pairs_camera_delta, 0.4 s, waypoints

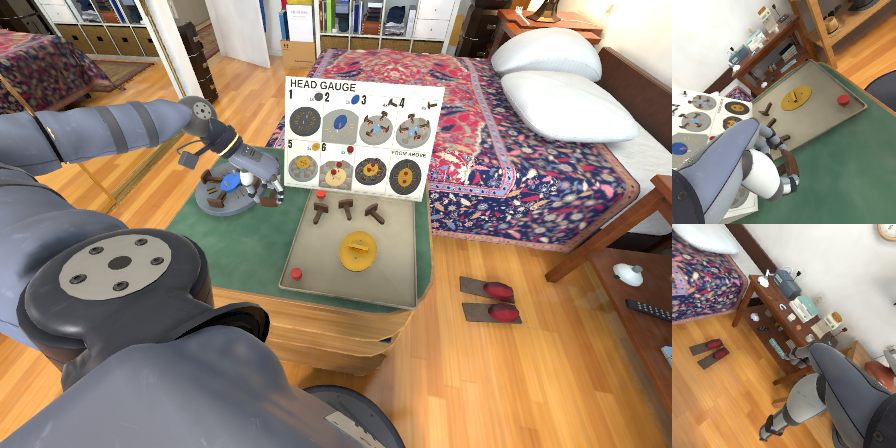R 476 40 304, 0 64 77, 97 -17 15, 96, tips 15 -12 123, 21 106 124, 4 106 125, -13 107 122, -28 104 102. L -163 -61 632, 0 64 77, -100 -7 6, 24, tips 15 -20 124, 16 -72 125, 7 -45 63, -10 -43 56, -22 -42 51. Base. Camera 554, 0 -64 -77

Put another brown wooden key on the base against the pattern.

R: position x=+0 y=+0 z=+0 | L: position x=-74 y=-40 z=+41 rotation rx=+0.1 ry=-19.6 rz=-22.9 grip=-15 thumb thumb_x=+2 thumb_y=-11 thumb_z=-2 index index_x=+1 index_y=+12 index_z=-2 middle middle_x=+0 middle_y=+1 middle_z=+0 ring ring_x=+0 ring_y=+0 ring_z=+0 little little_x=+1 little_y=+1 little_z=+1 | base forward=+0 left=+0 turn_left=+0.0
